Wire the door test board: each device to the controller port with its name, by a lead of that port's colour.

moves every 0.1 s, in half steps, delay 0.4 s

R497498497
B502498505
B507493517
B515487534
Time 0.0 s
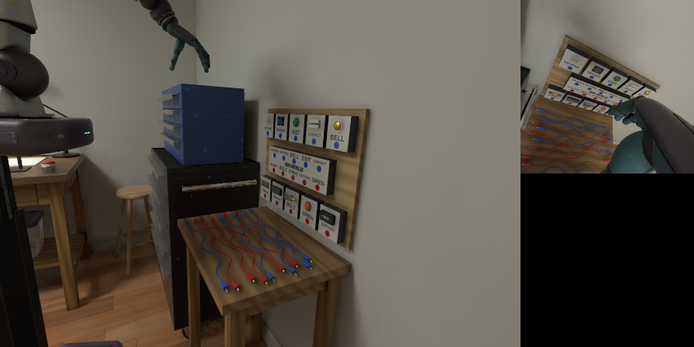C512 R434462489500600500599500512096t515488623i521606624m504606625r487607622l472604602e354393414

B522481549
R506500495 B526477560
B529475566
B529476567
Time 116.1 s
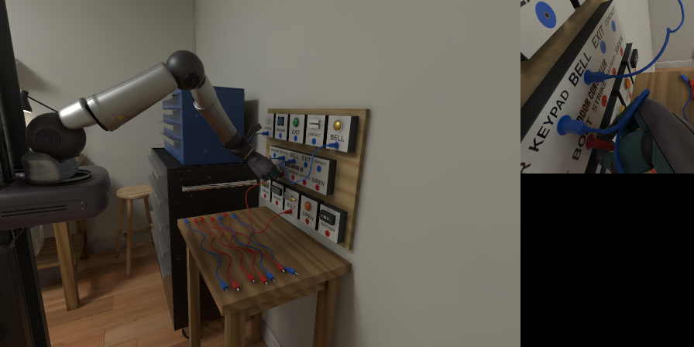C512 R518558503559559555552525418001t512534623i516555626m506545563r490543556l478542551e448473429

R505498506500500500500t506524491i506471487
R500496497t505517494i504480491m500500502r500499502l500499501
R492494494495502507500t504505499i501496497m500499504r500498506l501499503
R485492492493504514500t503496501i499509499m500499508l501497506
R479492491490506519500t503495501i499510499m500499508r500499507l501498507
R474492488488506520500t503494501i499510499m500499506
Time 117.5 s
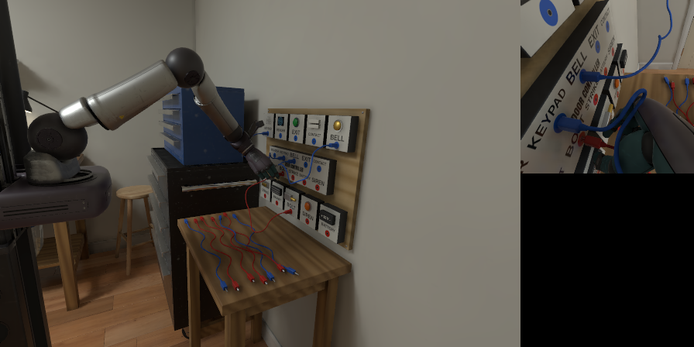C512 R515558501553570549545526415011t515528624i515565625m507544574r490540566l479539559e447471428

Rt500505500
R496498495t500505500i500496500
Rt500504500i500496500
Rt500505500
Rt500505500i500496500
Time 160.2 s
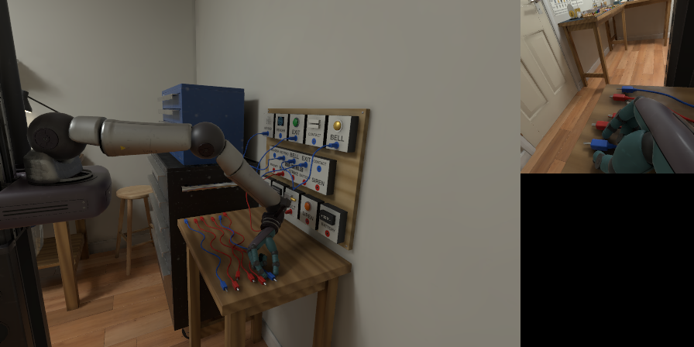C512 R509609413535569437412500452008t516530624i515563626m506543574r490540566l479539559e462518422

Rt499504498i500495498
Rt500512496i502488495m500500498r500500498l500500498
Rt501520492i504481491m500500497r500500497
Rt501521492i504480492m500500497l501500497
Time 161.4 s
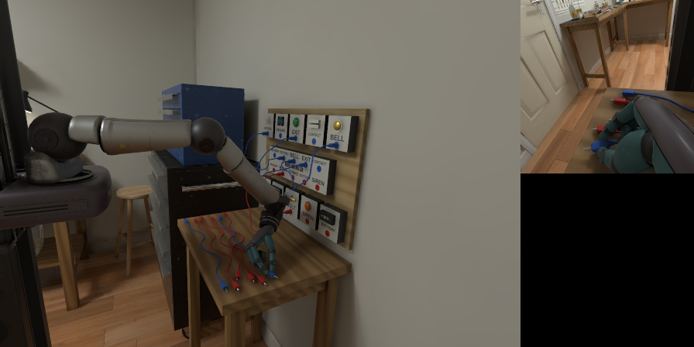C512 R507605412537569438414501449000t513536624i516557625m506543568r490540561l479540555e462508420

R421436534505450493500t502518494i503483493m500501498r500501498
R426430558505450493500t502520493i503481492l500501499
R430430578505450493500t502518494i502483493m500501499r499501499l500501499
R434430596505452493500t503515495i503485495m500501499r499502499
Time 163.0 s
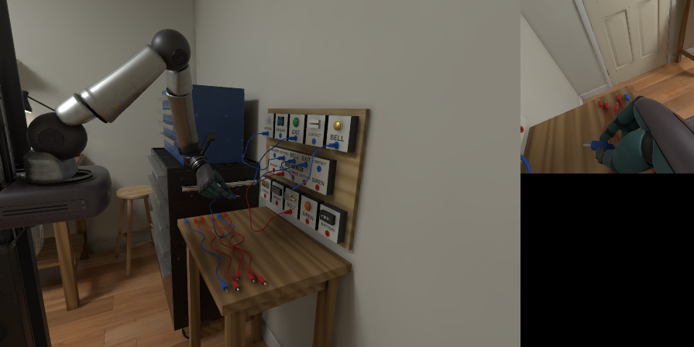C512 R474564461577563510498518402001t514535624i516557626m507545563r490543556l478542551e436459431

R557432612507464499500t502512496i502488495
R565436610507466499500t502514495i502485494e506506498
R573440604507470499500t502516494i502484493e514514501
R579446598506474498500t503518494i503482493
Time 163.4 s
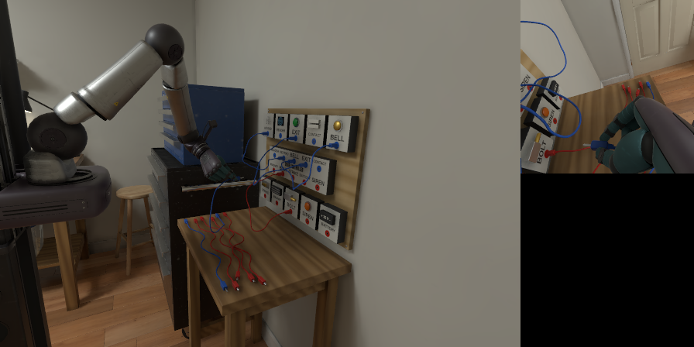C512 R477553482573562528519521404001t514535624i516557626m507545563r490543556l478542551e432456433

R581456589504478499500t503520493i504480492
R578468576504482499500t503521492i503480491
R569482556503488500500i502479491
R558492540
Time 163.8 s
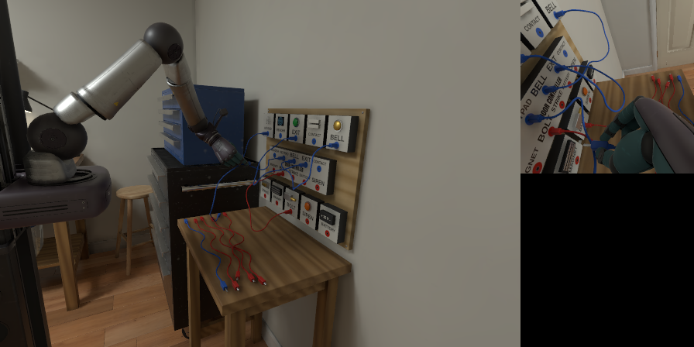C512 R488544501567561543536524410001t514535624i516556625m507545563r490543556l478542551e434457433

R542498525502496499500
Rt508514496i498485494
R508498503t509508498i498490496
hold
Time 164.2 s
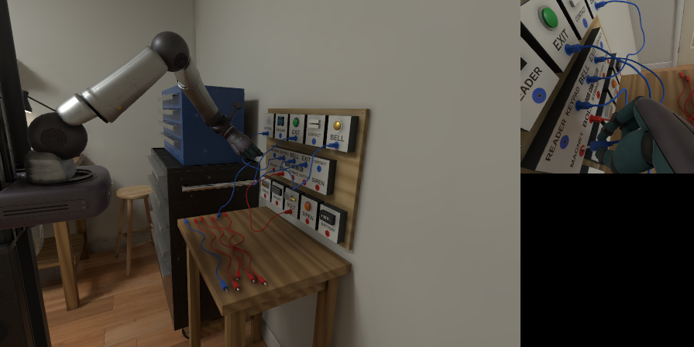C512 R500539513562560550544526414000t511537623i522555626m507545562r490543556l478542551e437462436

Rt505510497i500490496
Rt501511497i501491497
R500498497
hold
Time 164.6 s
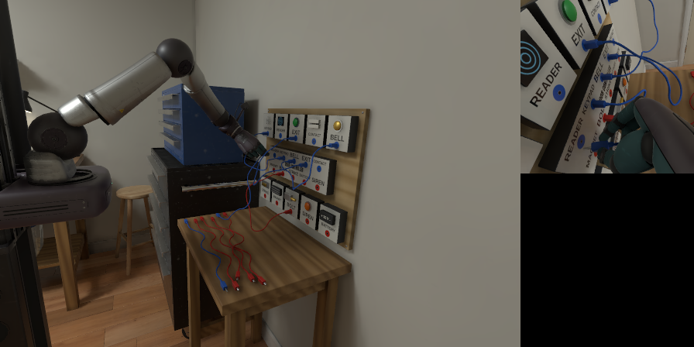C512 R504539516562560551545526415001t515535624i517556626m507545562r490543556l478542551e438464437

hold
Rt500510497i502489496
R502500496500496500500
R506502498500490500500
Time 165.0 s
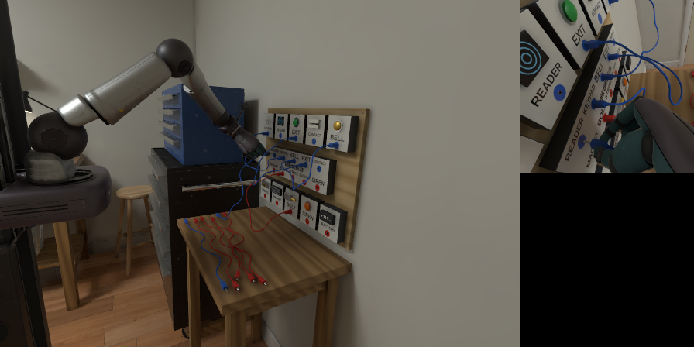C512 R504539516562560551545526415001t517535624i516557626m507545562r490543556l478542551e438464437

R511504498500488500500
R511506498
R510508499
R508510501t499510497
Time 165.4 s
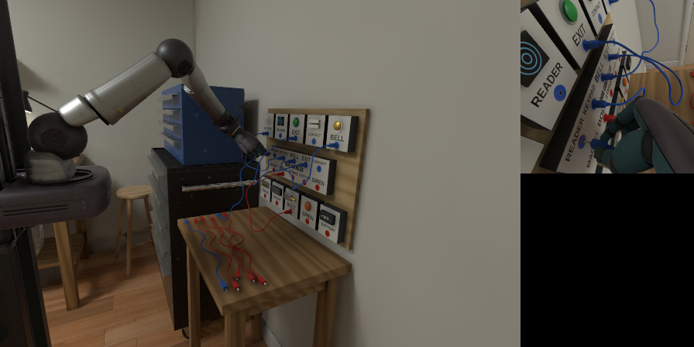C512 R505539516562560551546526415001t516535625i516557626m507545562r490543556l478542551e438464436

R508508501
R510502502
R508498501
Rt502512496i502487495
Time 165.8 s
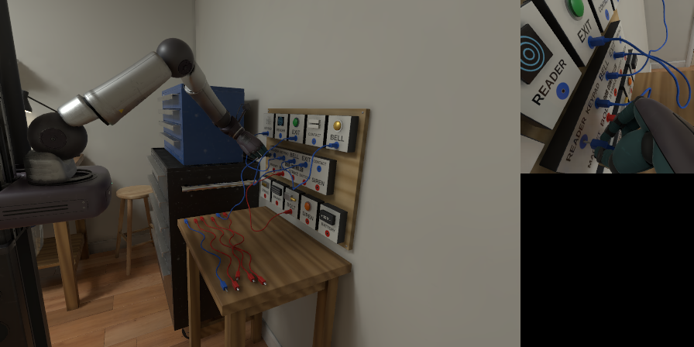C512 R506540517559560554550526417001t516535625i516557626m507545562r490543556l478542551e439465436

Rt503514496i502485495
R504498502t504516495i503483494
Rt504518494i503481493
Rt505519493i504479491
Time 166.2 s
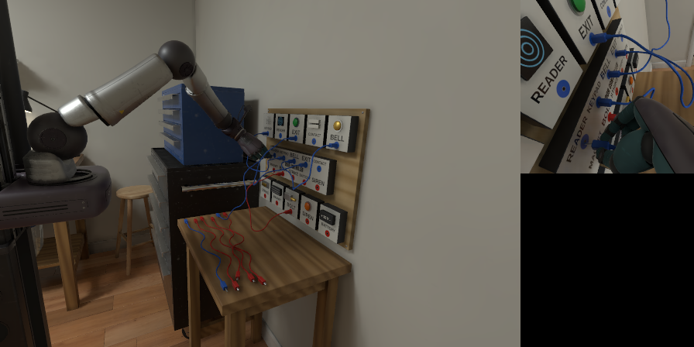C512 R507541517559560554550525417001t513535624i516557626m507545563r490543556l478542551e440466436

Rt505520493i504478490
hold
hold
hold
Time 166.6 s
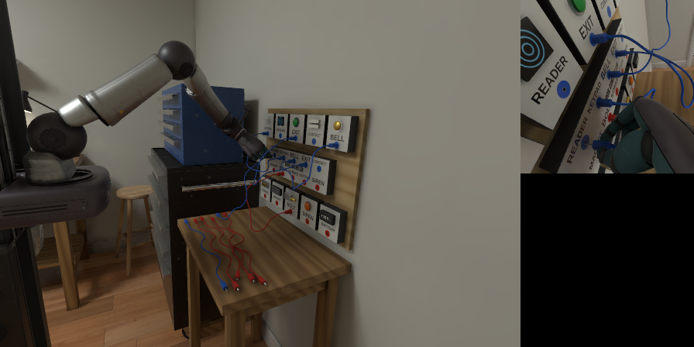C512 R508541517559560554550525417000t512536624i516557626m507545562r490543556l478542551e440466436

Rt509520493
hold
hold
Rt510520492
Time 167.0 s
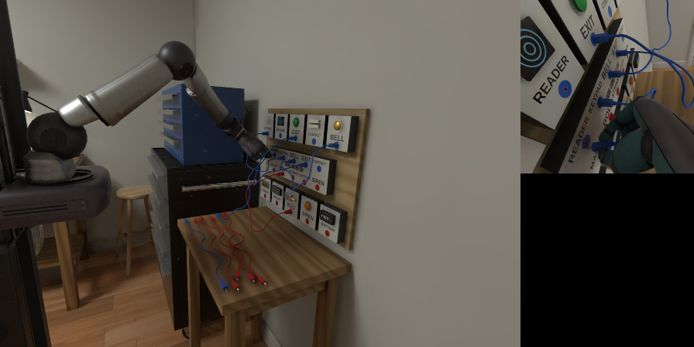C512 R508541517559560554550526417000t510536624i519556626m507545562r490543556l478542551e440466437

hold
R499498496t511520492i501480491
R492498494
R487498490
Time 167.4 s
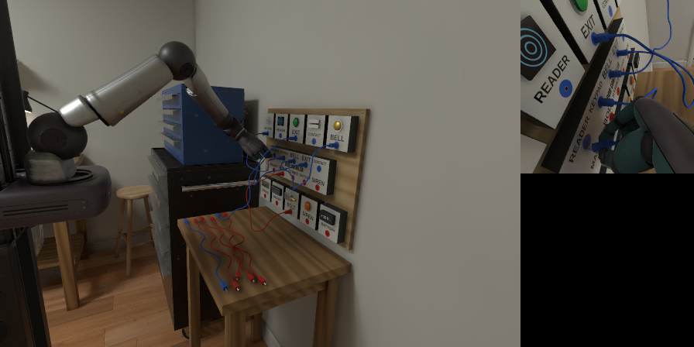C512 R508541517559560554550526417000t510536624i519556626m507545562r490543556l478542551e440466437

R482498489t510517494i500482492
R485498489t507511497i498488495
R491498492t505509497i497490496
hold
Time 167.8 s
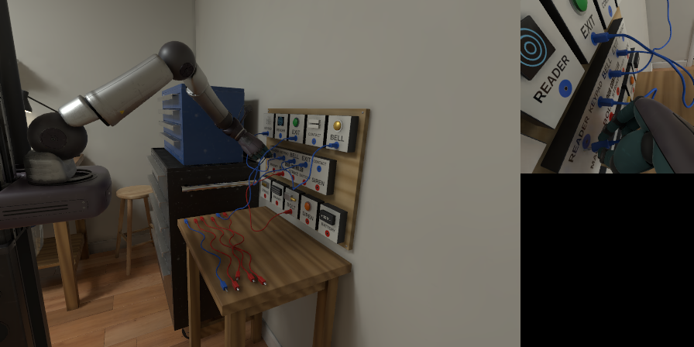C512 R507541517559560554550525417000t513536624i520556626m507545562r490543556l478542551e439465436

Rt501510497i500490496
R497498497i501491497
hold
hold
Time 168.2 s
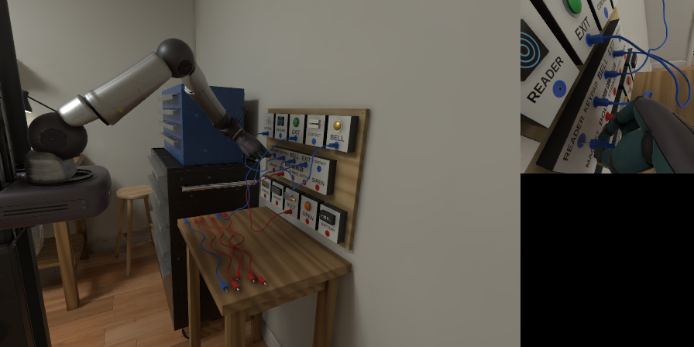C512 R505541516559560554550526417001t518535624i517557626m507545562r490543556l478542551e439464436

hold
Rt499510497
R499498496
hold
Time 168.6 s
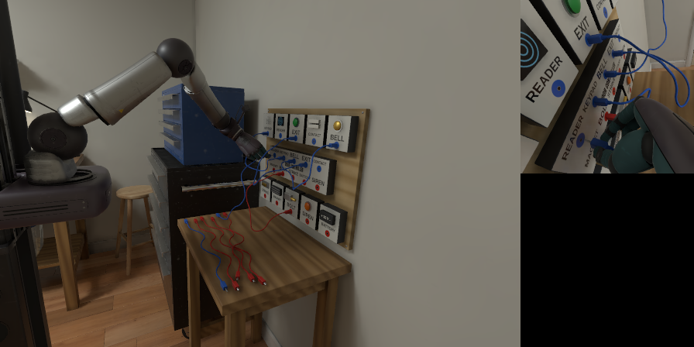C512 R505541516559560554550526417001t518535624i516557626m507545562r490543556l478542551e439464436

hold
hold
R502492499498500504500
R503486500495502510500i502489496
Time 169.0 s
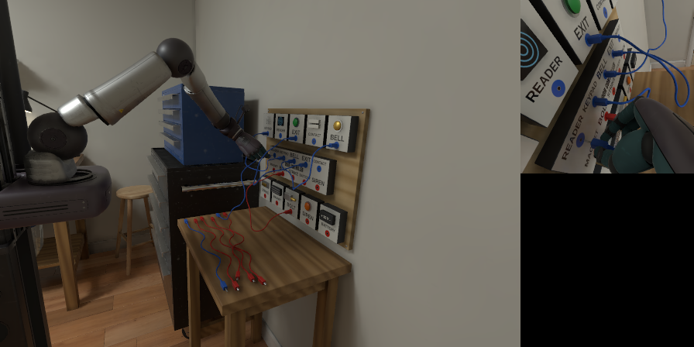C512 R505541516559560554550526417001t516535624i516557626m507545562r490543556l478542551e439464435

R504480502493502514500
R503482503493502514500
R503488503495502510500
R506496500
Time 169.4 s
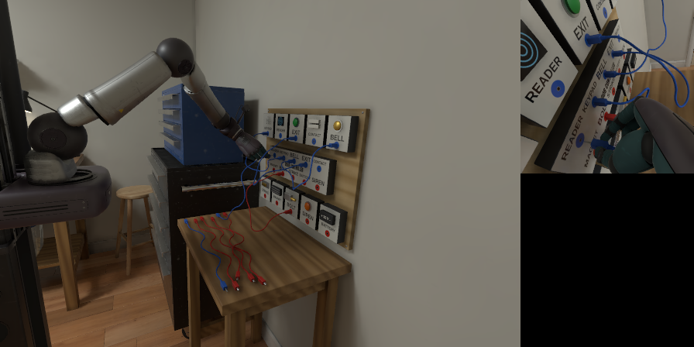C512 R505541516558561554550526417001t516535624i516557626m507545562r490543556l478542551e439464435

R507504502t499510497
R508508501
R508506501
R508502501
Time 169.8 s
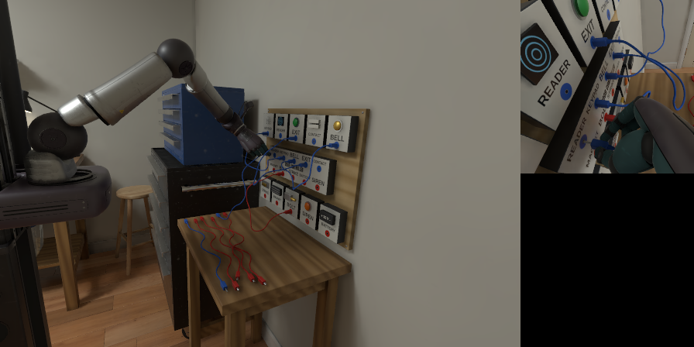C512 R506539517555566551547526416001t516535624i516557626m507545562r490543556l478542551e439465436

R507498502
R506498500t503511497i502489496
Rt504513496i502486495
Rt505515495i503484494
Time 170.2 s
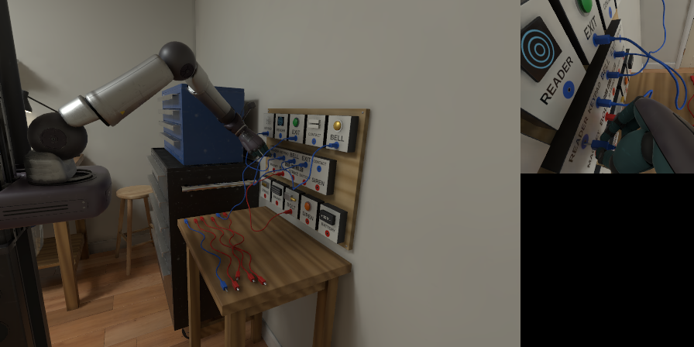C512 R507540517555567550547526415001t513535624i516557625m507545562r490543556l478542551e440466437

Rt505517494i503482493
Rt505518494i503480492
Rt505520493i503478491
Rt506520493
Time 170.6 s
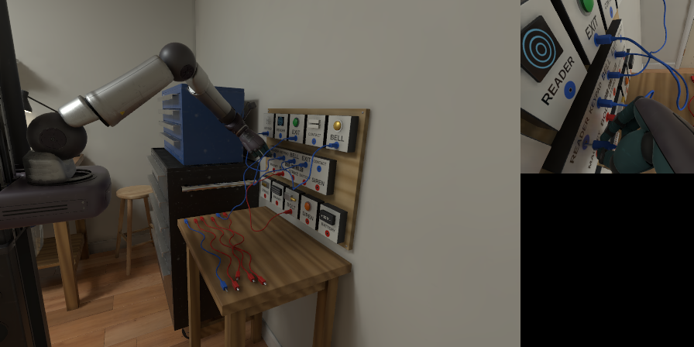C512 R508540517555567550547526415001t512535624i516557625m507545562r490543556l478542551e440467437

R499498498
R495496494i504479491
R489496491
R484498487
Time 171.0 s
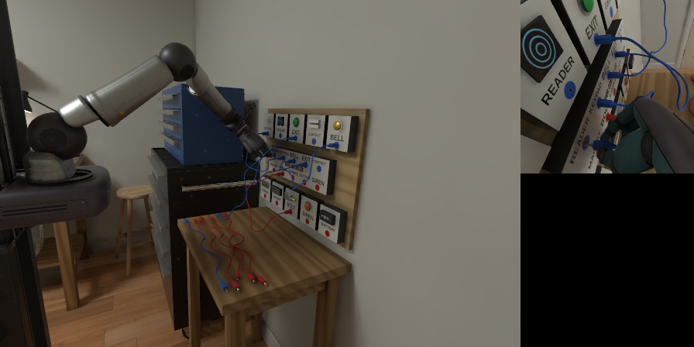C512 R508540517555567550547526415000t512536624i516557626m507545562r490543556l478542551e440467437

R484498487t504514495i503485494
Rt503509497i502490496
hold
R496498495
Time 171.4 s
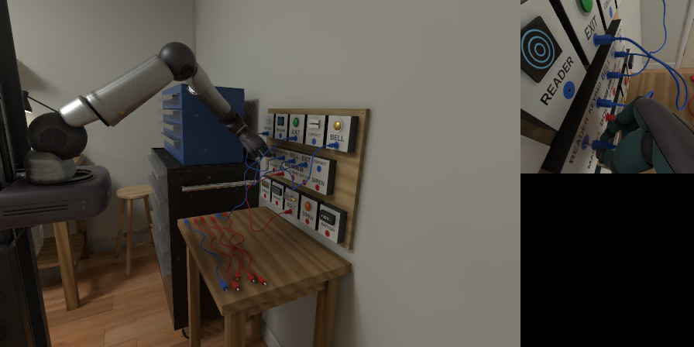C512 R507540517555567550547526415000t514536624i516556626m507545562r490543556l478542551e440465436

R497498497i501490497
hold
hold
R500494503500508500500
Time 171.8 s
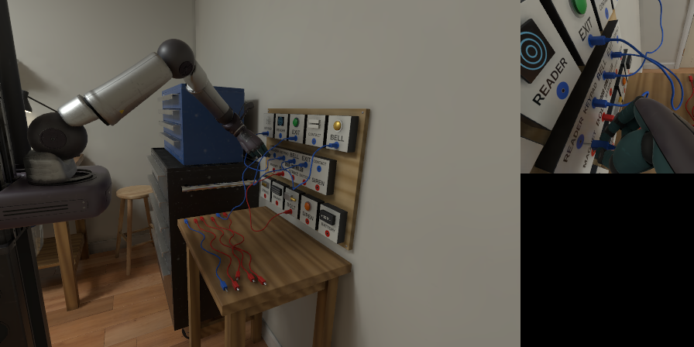C512 R505540516555567551547526415001t515534624i517556625m507545562r490543556l478542551e439465435

R502490506500514500500
R504492507500514500500
R508498503
R508504501
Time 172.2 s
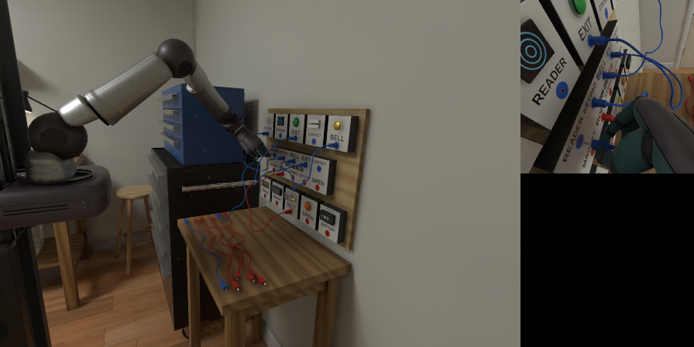C512 R505540516555567550547526415001t515535624i516557626m507545562r490543556l478542551e439465436

R509508498
R508506501
R508502503
R507498502
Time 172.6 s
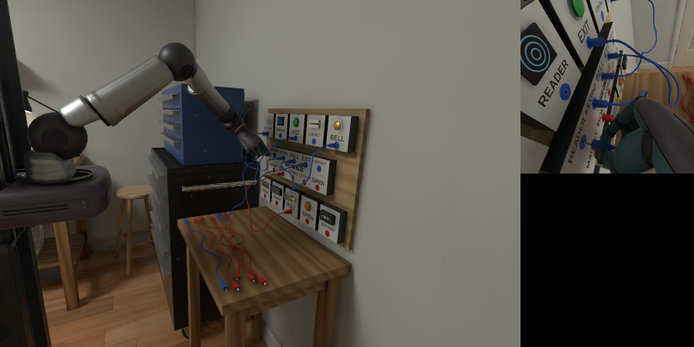C512 R506539517558567547541526412001t515535624i516557626m507545562r490543556l478542551e439467439

Rt502512497i502487495
Rt503513496i503485494
Rt503515495i503483493
Rt504518494i503481492
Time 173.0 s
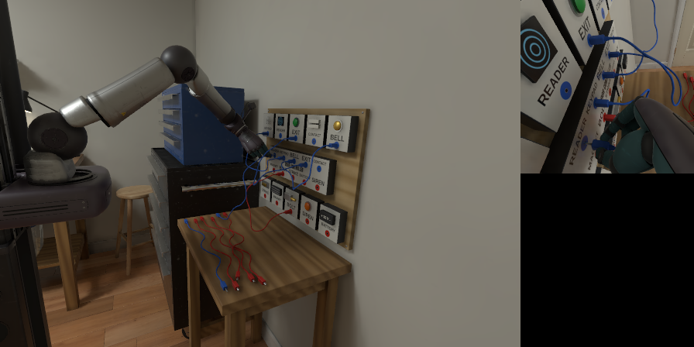C512 R507540517558567546541526412001t514535624i516557626m507545562r490543556l478542551e440468440

Rt505520493i504480491
R499498498i504479491
R492498494500500500500
R487498490
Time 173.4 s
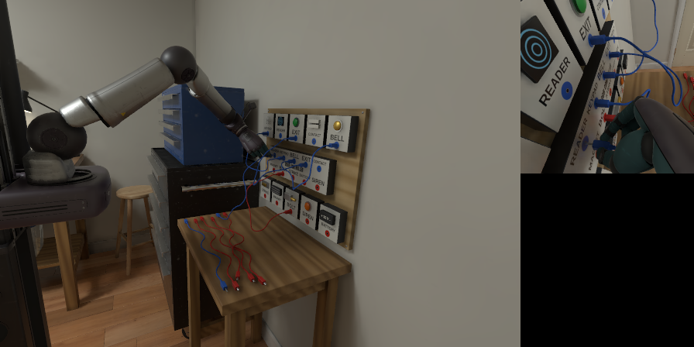C512 R507540517558567546541525412001t513535624i516556625m507545562r490543556l478542551e440468440

R481498487
R481496487t503515495i502485494
Rt503510498i502491497
hold
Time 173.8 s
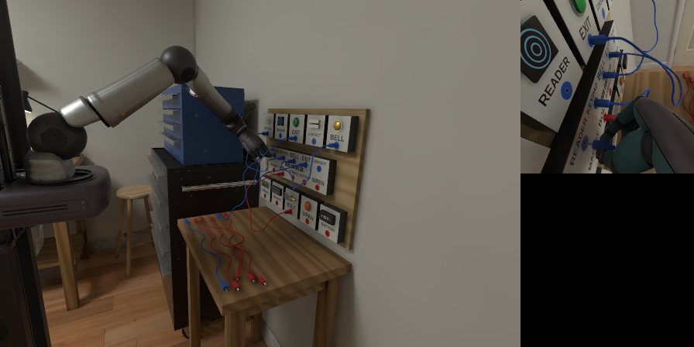C512 R507540517558567546541525412001t514535624i516556625m507545562r490543556l478542551e440468439

Rt503510497i502490497
hold
hold
R502494499500498503500
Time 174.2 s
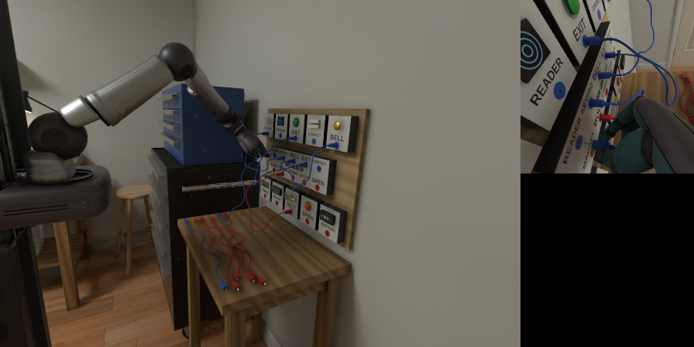C512 R505540516558567546541525412001t514534625i516556625m507545562r490543556l478542551e439466438

R503490500498496504500
R507486502498494504500
R507488502498494504500
R507492502
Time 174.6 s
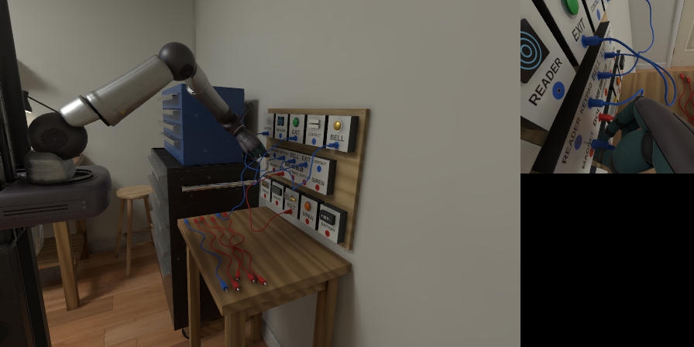C512 R505540516558567546541525412001t515535624i517557626m507545562r490543556l478542551e439466438

R507500502
R508506501
R508510501
R508506501
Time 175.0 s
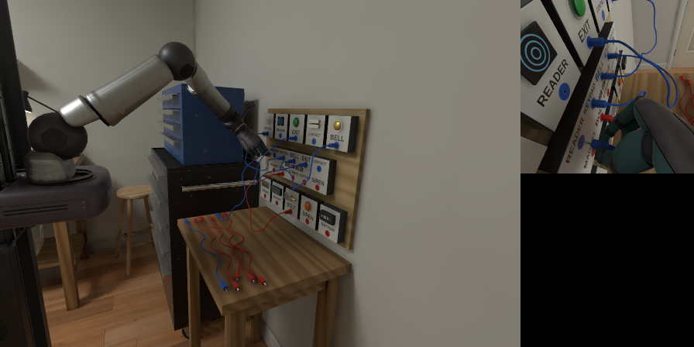C512 R506538517555569547543525413001t515535624i517557626m507545562r490543556l478542551e439466437

R507500502
R507496502
Rt502512497i501487495
Rt503514496i502485494
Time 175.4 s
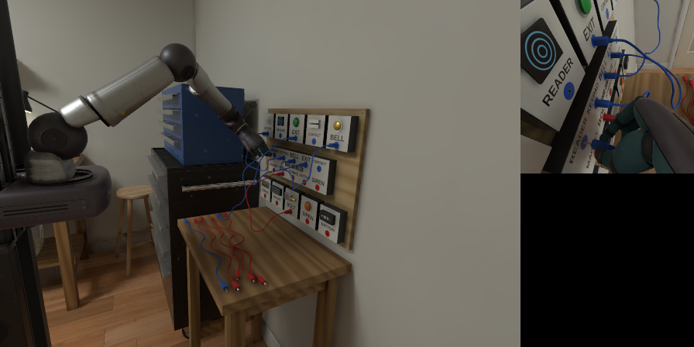C512 R507540517554569547543526413001t515535624i517557626m507545562r490543556l478542551e440467438

Rt504516495i503483493
Rt504518494i503482492
Rt505520493i504480491
Rt505521492i504479491
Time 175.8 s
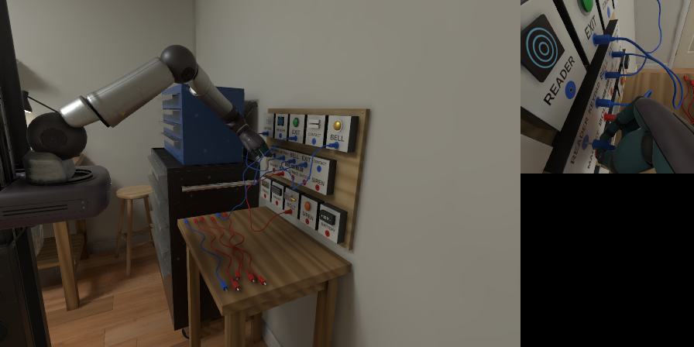C512 R507540517554570547543525413001t513535624i516557626m507545562r490543556l478542551e440468438

R500498497
R492498494500500500500
R487498490
R482498489
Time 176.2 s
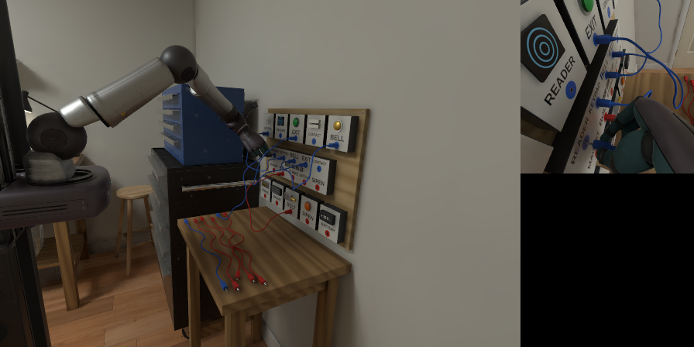C512 R508540517554570547543525413000t513535624i516556625m507545562r490543556l478542551e440468439

R482498489t504514495i503485494
Rt503509498i501490497
hold
Ri501490496
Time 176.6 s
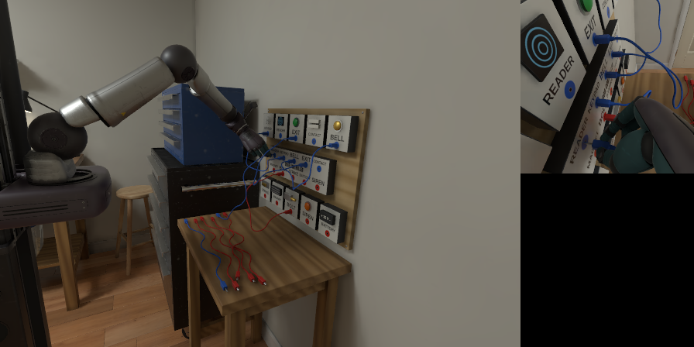C512 R507540517554570547543525413000t514535624i516556625m507545562r490543556l478542551e440467438

R499498496t502510497
hold
hold
R506494498498492507500
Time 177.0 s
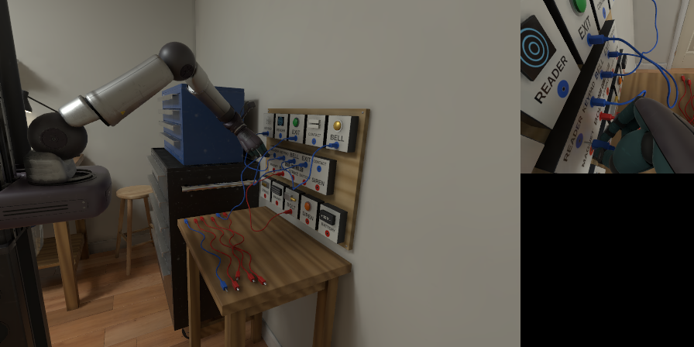C512 R505540516554570547543525413001t515534625i516557626m507545562r490543556l478542551e439466437

R511490501495486510500
R514492501
R511500501497492505500
R508504501
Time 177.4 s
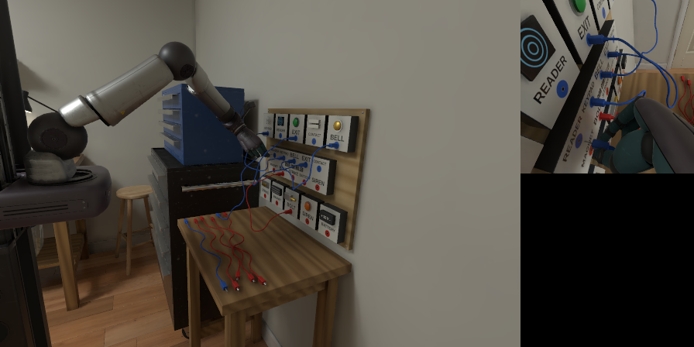C512 R505540516554570547543525413001t515534625i516556625m507545562r490543556l478542551e439466437

R508506501
R510504502
R510500502
hold
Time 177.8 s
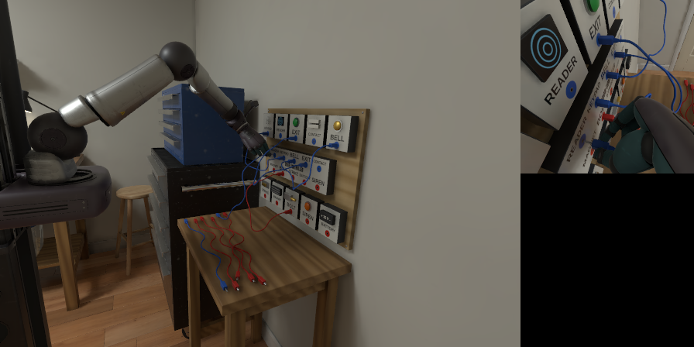C512 R507539517548573548547525415001t515534625i516556625m507545562r490543556l478542551e441467436

hold
R502498499t502513496i502488496
Rt502515495i502486495
Rt503517494i503484494
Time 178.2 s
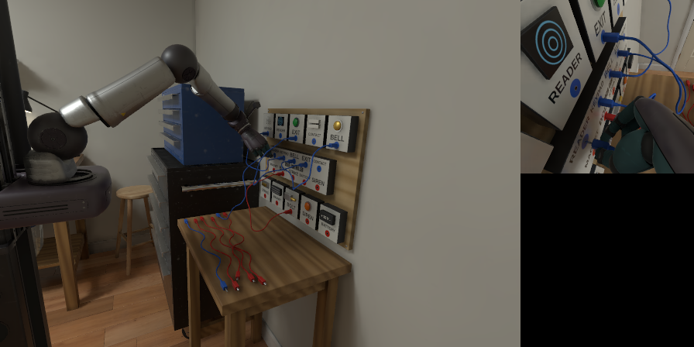C512 R508540517547573548547525416001t514534625i516556625m507545563r490543556l478542551e441468437

Rt503518494i503481493
Rt504519493i504479492
Rt504520493i504478491
R501498502t504524490i505475488
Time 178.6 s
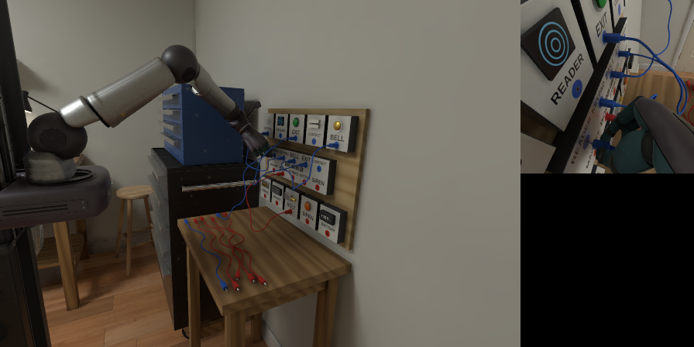C512 R508540517547573548547525415001t514535624i516557625m507545562r490543556l478542551e441468437

R504494507t504525490
R506494513
R509494513i505475488
R510496515
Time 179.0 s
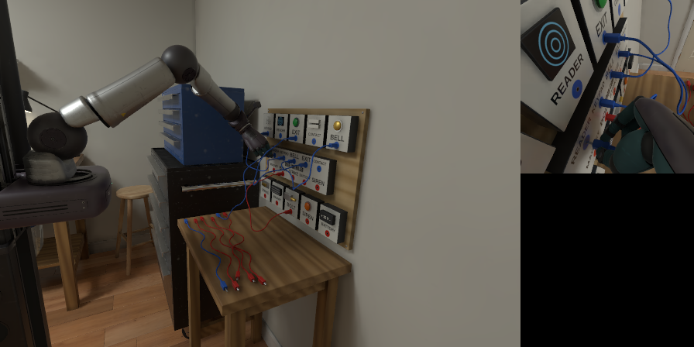C512 R509540517548574548547525415000t514535624i516556626m507545562r490543556l478542551e441468437

R512498514
R513496515
R516498515
R514498517
